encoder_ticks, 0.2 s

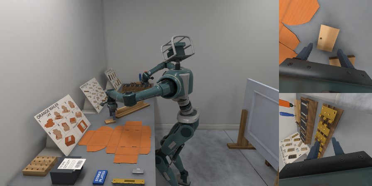R joints 117 53 -127 117 -121 94 11, 476 -364 151, 36 -61 -70, -66 37 -66, 40. L joints 79 54 -86 91 -96 84 -94, 499 303 47, 1 -1 -100, 75 -66 1, 80. Torso joints 363. Base. Camera -249 1439 656, 38 -88 -29, -92 -39 -3
3377,2647,606,3382,670,3116,2172,40,2951,2661,1066,3078,952,3009,973,80,363,0,0,2048

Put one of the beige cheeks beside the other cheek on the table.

3388,2648,609,3383,679,3121,2166,40,2940,2653,1056,3067,940,2997,960,80,356,0,0,2048
